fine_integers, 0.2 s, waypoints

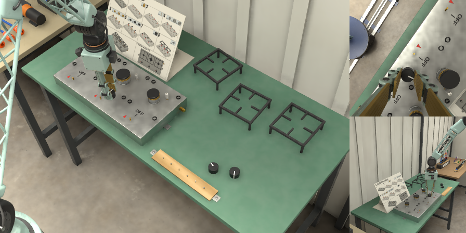R 685 250 133, 0 -2 -100, 88 47 0, 35. Camera 22 -810 1435, 43 46 -78, 67 -74 -6
68488,24979,13328,16141,26808,-204,3543

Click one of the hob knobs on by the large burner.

66984,30512,11252,17932,25816,15,31
